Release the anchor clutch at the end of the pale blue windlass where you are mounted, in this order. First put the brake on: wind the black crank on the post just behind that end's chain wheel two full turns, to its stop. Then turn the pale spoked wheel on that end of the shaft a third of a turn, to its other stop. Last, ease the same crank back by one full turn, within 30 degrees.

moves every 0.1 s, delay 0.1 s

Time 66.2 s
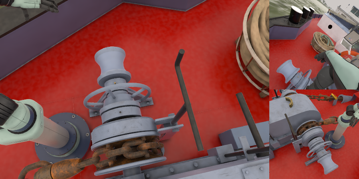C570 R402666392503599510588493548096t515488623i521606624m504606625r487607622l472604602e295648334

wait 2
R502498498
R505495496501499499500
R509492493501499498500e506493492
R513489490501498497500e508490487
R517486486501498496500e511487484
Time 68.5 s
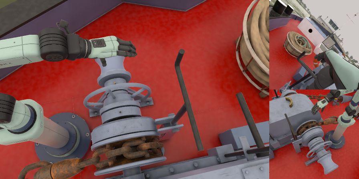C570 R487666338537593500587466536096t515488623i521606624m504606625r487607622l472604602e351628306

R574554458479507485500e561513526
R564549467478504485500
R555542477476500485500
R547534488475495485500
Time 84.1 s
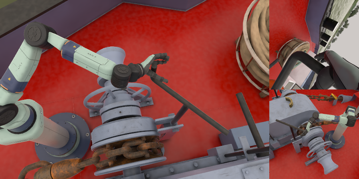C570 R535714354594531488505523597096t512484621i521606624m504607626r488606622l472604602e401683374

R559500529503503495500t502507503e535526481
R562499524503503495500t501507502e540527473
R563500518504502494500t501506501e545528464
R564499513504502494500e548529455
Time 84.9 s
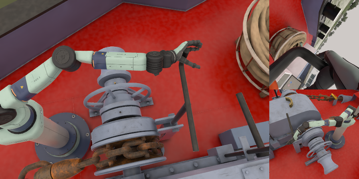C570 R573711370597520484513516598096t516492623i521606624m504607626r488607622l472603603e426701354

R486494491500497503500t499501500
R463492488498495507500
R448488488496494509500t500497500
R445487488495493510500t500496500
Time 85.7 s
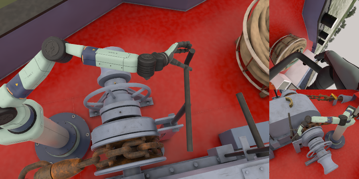C570 R558706364596528491503521598096t515488623i521606624m504607626r488607622l472603603e416689361

hold
R483495492497496504500e494494504
R470492483495493507500
R470496474495492507500
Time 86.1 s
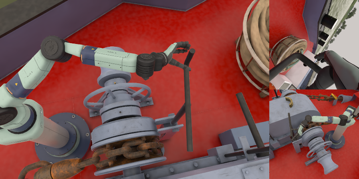C570 R555706363595530493500523597096t515488623i521606624m504607626r488607622l472603603e416688362

R484507471496494506500
R496516469497496505500
R500518469497496504500
R502519469497496504500
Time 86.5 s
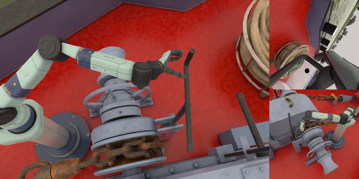C570 R549708353593537498491528596096t515488623i521606624m504607626r488607622l472603603e415685360

R503520469497496504500
R505521469497496504500
R505522469498496503500
R506523470498496503500e518513480
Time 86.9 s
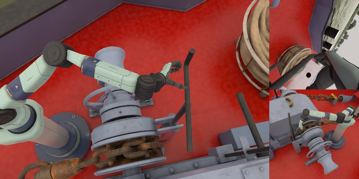C570 R551715342591541501485531594096t515488623i521606624m504607626r488607622l472603603e421687354

R507523471497496503500
R508525471497496503500
R510524472497498503500
R519517481498505502500
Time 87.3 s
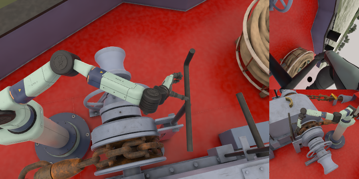C570 R553724332590544504480533592096t515488623i521606624m504607626r488607622l472603603e427691346

R529509492499514501500
R532502499500520501500
R533503499500523500500m499498500
R531503495499525500500m498496501r497495502
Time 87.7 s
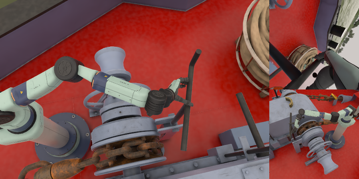C570 R561726328588546493491533594096t515488623i521606624m506610625r490611620l472603603e431695341

R529503491499526499500m497495501r497493502
R527503487499527499500m496494501r497492503
R526503482499528499500r496491503
R523502478498528499500m496494502r496491504
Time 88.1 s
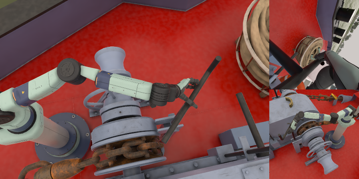C570 R568726326584547471514533593096t515488623i521606624m507609624r489611620l472603603e432699341

R520502474498529499500m495493502r497490504
R516502471498528499500r497490504
R512502468499529499500m494491502r498489504
R508502464499529499500m494491503r498489504
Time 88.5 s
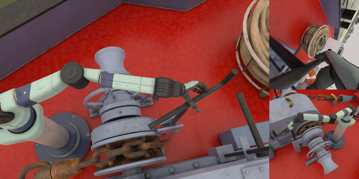C570 R573727320573547450537534586096t515488623i521606624m506610624r487610620l472603603e434704339

R504501462499529499500m495490503r499488504
R499501460499529499500m495488503
R495501459498529499500m495486503r501486504
R490500458498529499500m496484503r502485504
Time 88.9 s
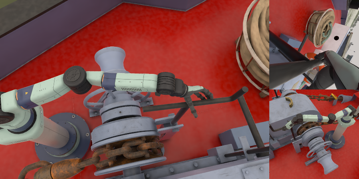C570 R573727311555547431562533571096t515488623i521606624m503614624r484612620l472603603e437709335

R485500459498529500500m497482503r502483504
R480499460499529500500m498479504r503481505
R476499463499529500500m499476504r504479505
R472499466499529500500m500473504r507478505
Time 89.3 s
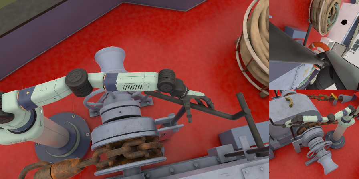C570 R569727304537546419577533554096t515488623i521609623m501617623r481613620l472603603e437711333

R470498471499527501500i500494502m501471504r508477505
R474498476499520501500i501490504m501469503r508477504
R482497480499512500500i502487506m502468503r509478504
R494491477495501496500i502485506m502470501r508481503
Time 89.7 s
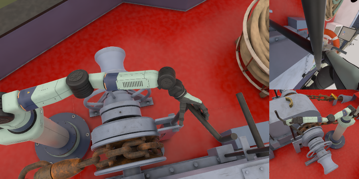C570 R562727298514546412589533532096t515488623i519615620m502610625r484603622l472603603e438712333

R504483469491493491500i503482507r506487502
R513473460488489487500i502482507r504493501
R519466453488488484500t500499500i501484505m499483500r501504499
R528466459489487484500m500497500r499513498
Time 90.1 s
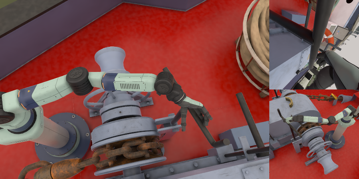C570 R565721289525536410590526535093t515488623i521606624m504587626r491589625l472603603e436715337

R534463468490486484500m500514501r498514498
R539467472490487483500i499506498m500517500r498510498
R537477474491488484500i499510497m500515499r498506498
R519488468494493489500i499509497
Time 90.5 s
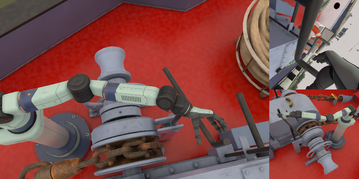C570 R577709278544519412587514547096t515488623i522599626m504600626r489604622l472603603e439714328

R495495460497498495500t500506501i500499500m500498499r499496500l500497502
R472499460500504500500t500510503i500494502m500498500e495504530
R459504465502507503500t500508501i500492501m500497500l500497502
R452505473502508505500t500505500i500497501m500495500r500496500l500496502
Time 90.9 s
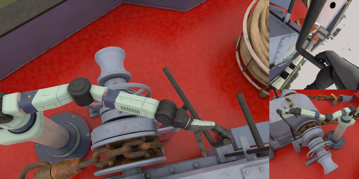C570 R576707266547513413587509548096t515494625i521608623m504603625r487602622l472600605e440715324

R446506474503508506500t500508499i501493502m501500500r501500500l500491504
R443506479503507506500r500501500l500501500
R442506483503506507500i502492503
R441505489503505507500t500505499e480487539
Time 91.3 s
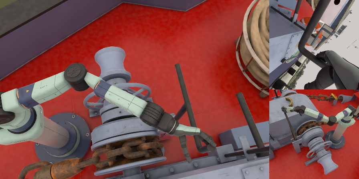C570 R556708259539519410590513542088t515504625i519611621m504603625r487602622l470601604e433710344

R441504495503504508500t500501500i502487504m500499500e479487537
R441504501503503508500t500504500i503484505m500498500r500499500e477488537
R441503506503502508500t500503500e475485536
R443503511503501507500e472486536
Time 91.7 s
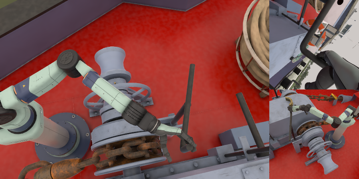C570 R540709261536524410590517540084t515507625i518610621m504602625r487602622l470602604e427707355

R445502516503499506500i503486505m500499500r500499500e470486535
R448502521502497506500e468487534
R454502523502494505500e469487530
R477503517501489504500r500499500
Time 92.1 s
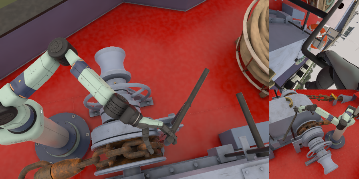C570 R522710268537529411588521543084t515509625i518612621m503602625r487601622l471602604e417702367

R501505509501483503500t500501500i503483505
R517506502500478503500t500503500m501497500r500499500l501499501
R522505500500475503500t500504500i502487503m500497500r500498500l500499501e519490474
R521504499500475502500t500512499i501484501m500490500e521492471
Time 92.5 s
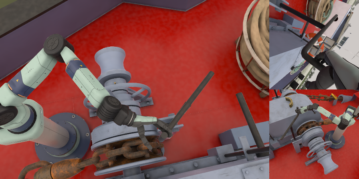C570 R523712272552531420577523559074t516510625i520598625m504600625r487600622l472599605e414698369

R520503500500475502500t500513499i500487500m500490500r500498500e521492469
R517503502500475501500t500512499i500489500m500491500r500498500l500499501e519491469
R516502503501475501500t499498500i500497499m500493500r500489500l500491503e518491468
R514503505501476501500i500496500m500488500r500488500l500489503
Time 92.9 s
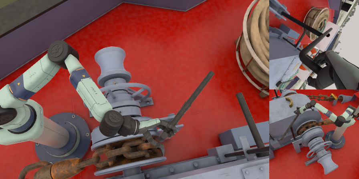C570 R530713273573532439556525579047t516524624i521583626m504589625r487597622l472596607e421695359

R512503505500477501500i500496500m500488500r500488500l500490502
R508502505500484500500i500495500m500495500r500488500l500493500
Rt501503500m500499500l500493500
Rt502518497i500491499m500496499
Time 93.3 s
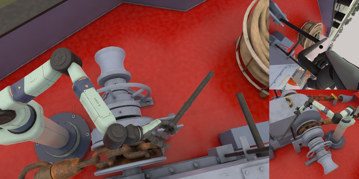C570 R534714275585532458535525590045t515518624i521578625m504578625r487580622l472582609e426693349

Rt500504500i500496500m500497500
Rt499493501i500501500m500499500
R500500500500499500500
R502501504500492500500
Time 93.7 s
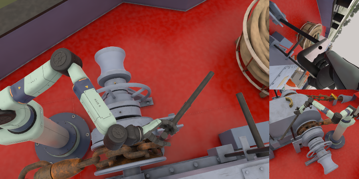C570 R535714276585532459534524591039t515521624i521575625m504576625r487577622l472579609e427692348

R502502509500484500500t500498500
R497501517500478501500
R488500526500476501500e503495489
R475498535500477501500e496493503
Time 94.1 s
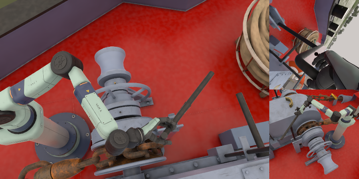C570 R534714280591533475517525595046t515515624i521576625m504576625r487577622l472579609e428691344

R466497546500479501500t499506500e488492518
R461496557499483501500t498513500e479490533
R464496564499488501500t496518500e472491544
R471497570499492501500t493523500e466494551
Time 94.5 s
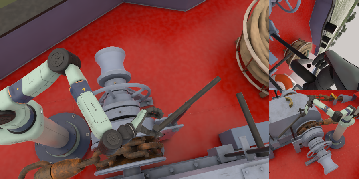C570 R523714293594533497495525597059t522502624i521576625m504576625r487577622l472579609e426688346

R481498575t492526499e462497553
R493499578499499501500t490529499e460502552
R502500577499501501500t487517500i500512500m500512500r500512500l500508500e460506548
R509501571499504501500t488496502i500524500m500522501r500521501l501518497e464509542
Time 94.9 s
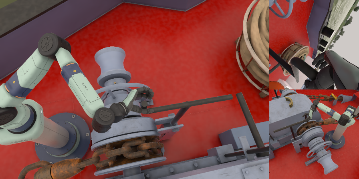C570 R515713316594534500491524597047t518515624i521577625m504577625r487577622l472579609e414687363

R515501566499505500500t491502501i500511501m500505500r500505500l501504500e469511535
R522502561499506500500t493497500i500507499m500508499r500508499l501506498e475513528
R530502558499506499500t495488498i500509499m500515499r500515499l500512494e483515521
R537503554500506499500t498483497l499515494e492516513
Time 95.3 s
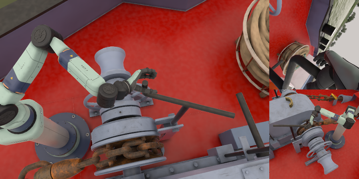C570 R521714339594533494498525597081t509502625i521598626m504597626r487598622l473596606e402691377

R542502552501506499500t500486497i500507499e500516507
R547502547501506498500t502492497i500503499m500502500e507517501
R551501543501505498500t502497499e514517495
R556501537502505497500t503502501e522517488
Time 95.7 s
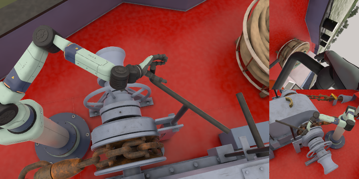C570 R533714353594532489504523597096t511486621i521605624m504606625r487607622l472603603e402695378

R558500534502504496500t503505502e527517482
R559500529503503495500t502507502e532516476
R559500523503502495500t501506502e536515470
R549501515503502496500
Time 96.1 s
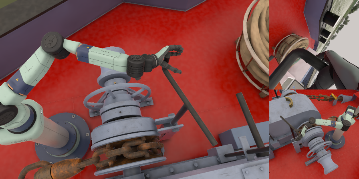C570 R552713365595527485509521597096t515491623i521606624m504606625r487607622l472603603e409700374

R538501508503501497500
R532501505503500497500t500501500
R532501504502500497500
R525502502502500498500
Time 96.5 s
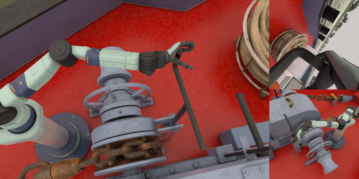C570 R564712369596524484511518598096t516492623i521606624m504606625r487607622l472603603e418703366

hold
R512503500t498501500
hold
Rt497500500
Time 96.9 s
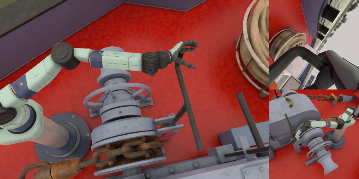C570 R566712369597521485511518598096t517492623i521606624m504606625r487607622l472603603e421704363

R512504499
Rt497501500
Rt497502500
R510504499t497507503i500497501m500497500r500496500l500497502
R494500500t498506502i500488501m500488500r500488500l500490505
R471496502t499506502m500488500r500488500l500490505e475494527
R449494506t500501500i500489500m500488500r500488500l501490504
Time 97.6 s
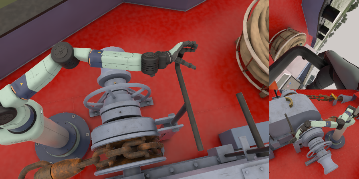C570 R565711368597521485511518598091t515491624i521596626m504598625r487598622l472596606e420704363

R435493506i500489500m500488500r500488500l501493502
R432496503t500505501i500498500m500499500r500496500l500498501e443487546
R431500504500501502500t500501500i500499500m500498500r500498500l500499500e443489540
R432504504500500504500t500510500i500497500m500496500r500497500l500497500e445489534
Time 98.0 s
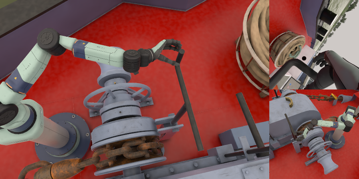C570 R544710370596522485511517598078t515496625i521588626m504589626r487587622l472589609e404699378

R432507503501500507500t500509499i500496500m500495500l500497500e446487527
R433512502501499508500t500509500i500496500m500496500e448487522
R434516503501499509500i500499500e449489519
R435521503501499509500t501515500i500490499m500494499e450491517
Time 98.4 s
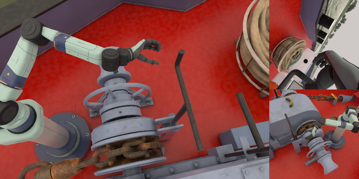C570 R520713371595529487508517598063t515505625i521584626m504584626r487584622l472586609e386696388

R437525502501499509500t500503500i501500500m500500499e451494514
R438528501500499509500t500501499m500502500e453496512
R440531501500499509500e455498510
R441534501500499509500i500501500e457500508
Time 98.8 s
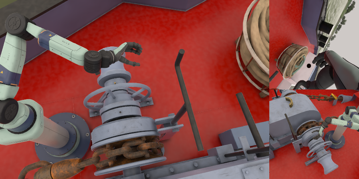C570 R498722372592539489505517598057t515511625i521583626m504583625r487584622l472586609e369693393

R443537501501499509500e459501507
R445539500501499509500e462503505
R447541500501498509500e465505504
R449543499500498509500e468506503
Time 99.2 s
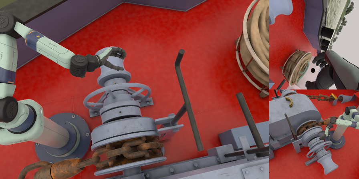C570 R479735372587548491501516599058t515510624i521583626m504584625r487584622l472586609e354694396

R451545499500498509500e470508503
R452546498500498509500e473509502
R453548498501498509500e475510502
R455549497501499509500e478511502
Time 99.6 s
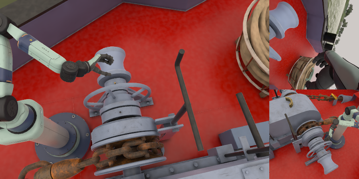C570 R461751372582557493497516599058t515510624i521583626m504584625r487584622l472586609e343697397

R457550497501499508500e481514502
R458551496501498508500e485516502
R459552496501498508500e488517503
R460553495500498509500e491520503
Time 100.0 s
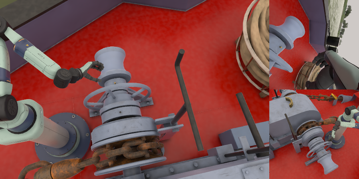C570 R446769371577564496494514599058t515510624i521583626m504584625r487584622l472586609e336701398

R461553495500498509500e493522503
R463554494500498509500e497525503
R464555494501498509500e499527504
R466557493501498509500e502530503
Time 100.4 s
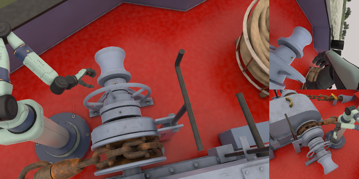C570 R430791369569573498489513599058t515510624i521583626m504584625r487584622l472586609e333711399

R467557492501498508500e504532503
R469558492501498508500e507535502
R471559491501499508500t500503500i500497500m500497500r500497500l500497500e508537501
R473561491500499507500t500507500m500498500e507540500
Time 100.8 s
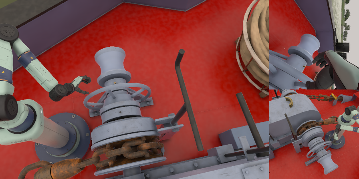C570 R420809366562578500486511598058t515511624i521583626m504584625r487584622l472586609e334720400

R475562491500499505500t500503500m500498500e505542498
R478563491t500505500i500497500m500498500r500496500l500497500e503544496
R482563491t501516498i499491499m500495499r500495500l500495500e503545494
R487559491t499503500i500495500m500495500e504543492
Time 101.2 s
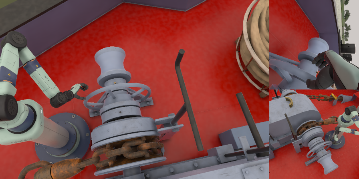C570 R412831363558581501485510598048t516517624i521579626m504580625r487579622l472581609e336735399

R492553493t500502500m500498500r500494500l500494500e506538492
R496545494t500510498i500493499m500495500r500494500l500494500e508532492
R499538496t500502500i500495500r500495500l500495500e515523495
R500526498t500498500i500496500m500495500r500495500l500495500e515513497
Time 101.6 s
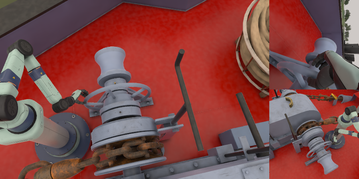C570 R409849360558581500485510598035t515523624i521571625m504575625r487572622l472574609e338749397

Rt500496501i500497501m500496501r500495500l500495500
Ri500496500m500496500r500495500l500495500
Ri500495500m500495500r500495500l500495500
Ri500494500m500495500r500495500l500495500
